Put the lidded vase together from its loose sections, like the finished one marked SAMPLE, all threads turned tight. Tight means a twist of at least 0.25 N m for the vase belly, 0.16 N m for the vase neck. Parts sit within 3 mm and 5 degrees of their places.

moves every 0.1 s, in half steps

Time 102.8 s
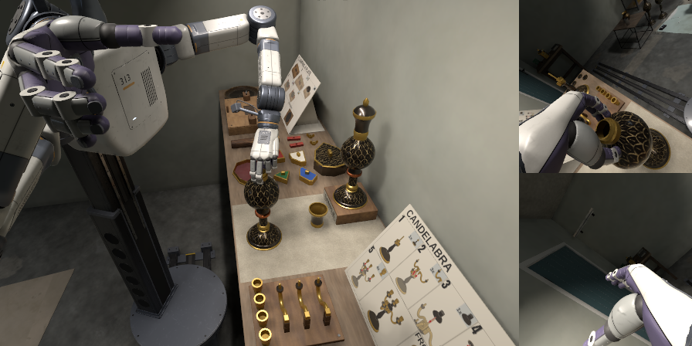C538 R476523313596498472472500404096t515488623i521606624m504606625r487607622l472604602e398586312 L495653440500600500517500598049t516485625i524421626m507422626r490460566l479461559e499572538

L498500500500444502500
L498500500500444502500
L500500500500442500500
L502500500500432498500
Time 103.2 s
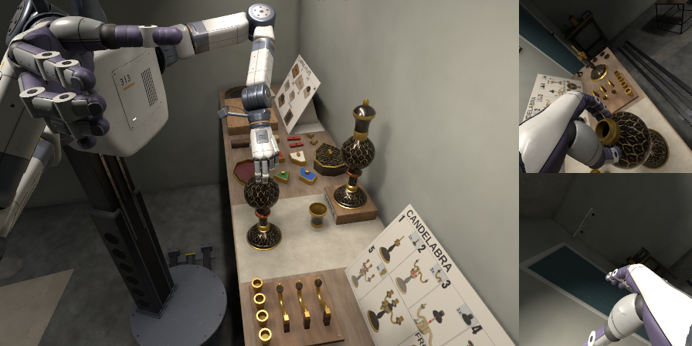C538 R476523313596498472472500404096t515488623i521606624m504606625r487607622l472604602e398586312 L495653440499600501479499598049t516485625i524421626m507422626r490460566l479461559e499573540

L502500500500414498500
L502500498500400500500e512564467
L501498496500394500500
L501498496500392498500e526546413
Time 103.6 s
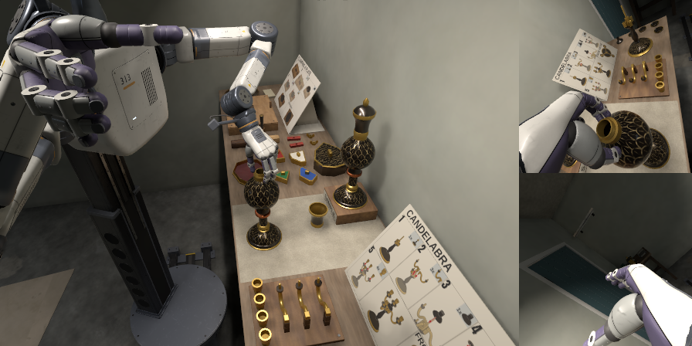C538 R476523313596498472472500404096t515488623i521606624m504606625r487607622l472604602e398585312 L495653440499600500426499567049t516485625i524421626m507422626r490460566l479461559e500586535

L500500498500392498500
L500502498502398500500
L500502498502410502500e510538406
L498502500502432500500e508514425
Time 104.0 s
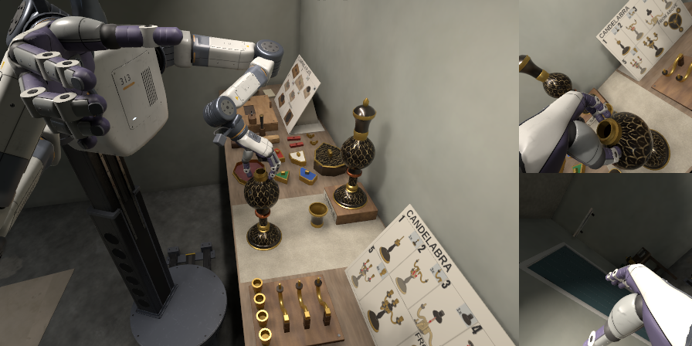C538 R476523313596498471471500404096t515488623i521606624m504606625r487607622l472604602e398585312 L495653439500600499400500504049t516485625i524421626m507422626r490460566l479461559e504595517

L498500500502464500500
hold
hold
hold
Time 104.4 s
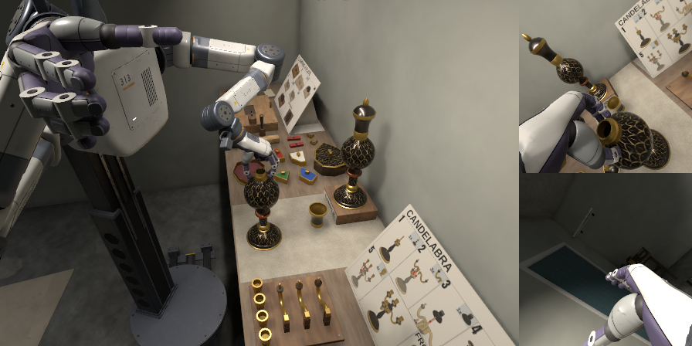C538 R476523313596498472472500404096t515488623i521606624m504606625r487607622l472604602e398586312 L495653439500600500401500488049t516485625i524421626m507422626r490460566l479461559e504595511

L500502500500502500500t499495500i500505500m500506500
L502502500500504500500t499494500
L500500500500508500500i500505500m500506500
L500500500500510500500t500495500i500506500m500501500
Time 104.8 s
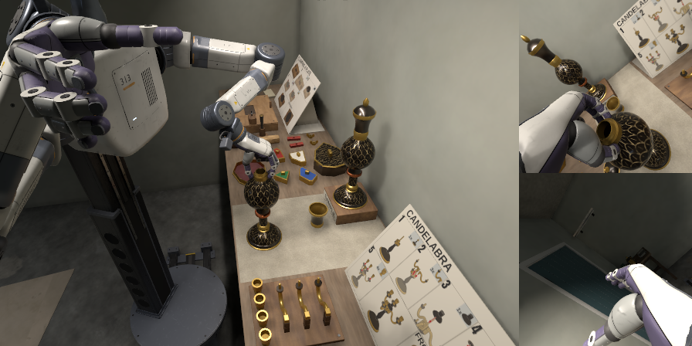C538 R476523313596498472472500404096t515488623i521606624m504606625r487607622l472604602e398586312 L495653439500600500401500490040t515481625i524425626m506427626r490460566l479461559e504595512

L500500500500520500500t500500499i500506500
L500500500500532500500t500495499i500502500m500504499
L498500500500554500500t501488497i499505498m500508497r500500497l500500498
L498500500500574500500t501483496i499508498m500509497l501500497e493462569
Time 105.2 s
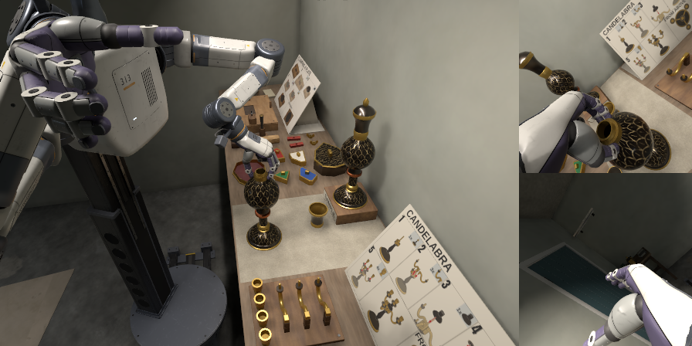C538 R476523313596498472472500404096t515488623i521606624m504606625r487607622l472604602e398586312 L495653439500600500401500512036t515479624i524427626m506428626r490460565l479461559e504592518

L498500500500594500500t501483496i499509498r500500497
L500500500500606500500r500500497l501499497e478452598
L498500500500612500500t501483496i499510498m500509497r500500497e476444588
L498500500498610502500r500500497l500500498
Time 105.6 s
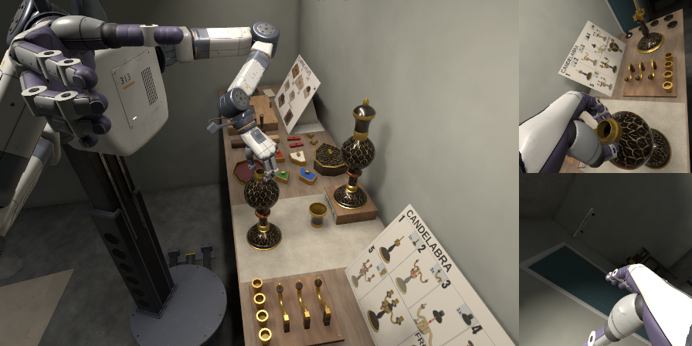C538 R476523313596498472472500404096t515488623i521606624m504606625r487607622l472604602e398585312 L495653440500600501431500573035t515478624i524427625m506428625r490460561l479460555e501582535

L498500500498600502500r500500497l500500498
L498500500498592502500l500500498e496418503
L496500501498580502500r500499497l500499498e505396464
L500500500500564500500e507412452
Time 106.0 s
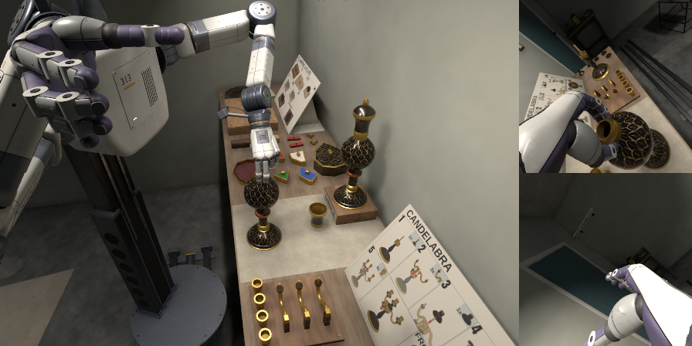C538 R476523313596498472472500404096t515488623i521606624m504606625r487607622l472604602e398585312 L495653440500600500488500599035t515478624i524427625m506428625r490460558l479460553e500567536

L502500500500550498500e504464477
L502500500500546498500r499499499l500499499e503526504
L500500502500546500500e502562520
L500500502500554502500e502580520
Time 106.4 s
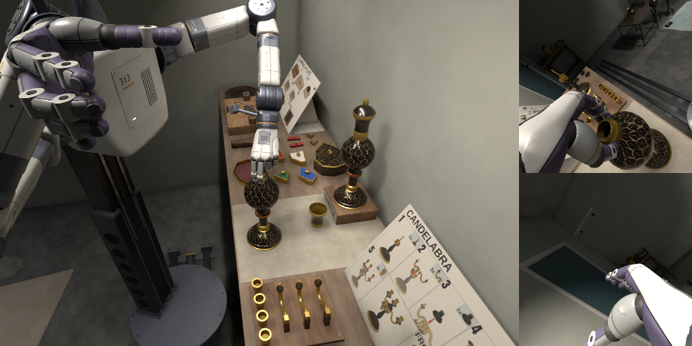C538 R476523313596498472472500404096t515488623i521606624m504606625r487607622l472604602e398585312 L496653439501600500521500598035t515478624i524427625m507428625r490458557l478459551e500567535

L500500502500572502500r500498499
L500500500500590500500
L500500500500604500500
L500500500500610500500e523530418
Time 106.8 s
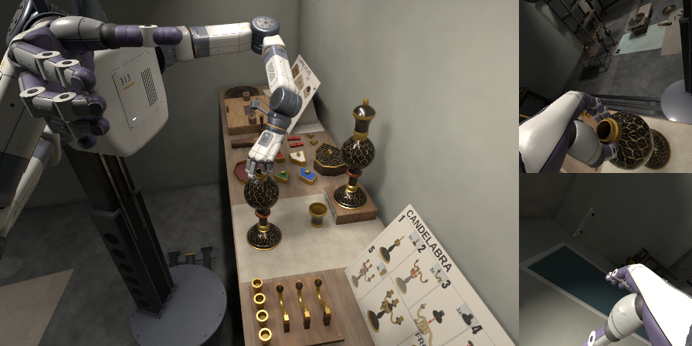C538 R476523313596498471471500404096t515488623i521606624m504606625r487607622l472604602e398586312 L496653439500600500563500577035t515478624i524427625m507428625r490457556l478458551e502581530

L500500500500614500500
L500500500500614500500e518504403
L500500502500612500500
L500500502500614500500e507498401
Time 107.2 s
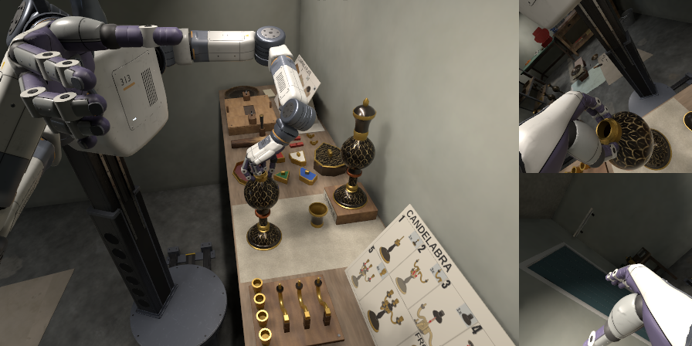C538 R476523313596498471471500404096t515488623i521606624m504606625r487607622l472604602e398586312 L496653439500600500600500503035t515478624i524427625m507428625r490457556l478458551e506583512

L500500502500614500500
L500500500502612500500e498486415
L500500500502600498500
L500500500502584500500
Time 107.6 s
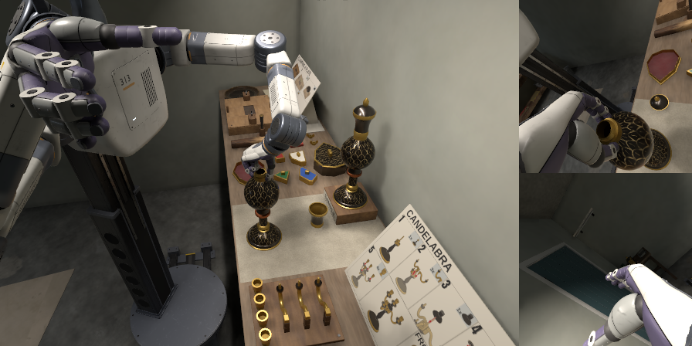C538 R476523313596498471471500404096t515488623i521606624m504606625r487607622l472604602e398586312 L495653439500600500575500433035t515478624i524427625m507428625r490457556l478458551e506581495

L500500502500550500500
hold
hold
hold
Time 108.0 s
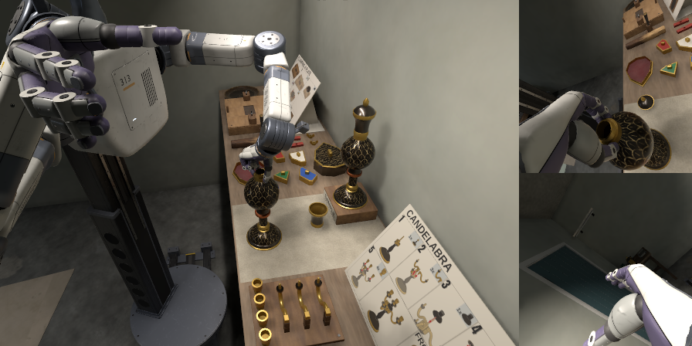C538 R476523313596498472472500404096t515488623i521606624m504606625r487607622l472604602e398586312 L495653439500600500558500419035t515478624i524427625m507428625r490457556l478458551e505581492

L500500500500496500500t500491498i500505499m500505499e500492500
L500500500500488500500t500499500i500500501m500501500
L502498502500462500500t500502500i500498500m500498500
L502500502500436500500t500504500i500496500m500496500
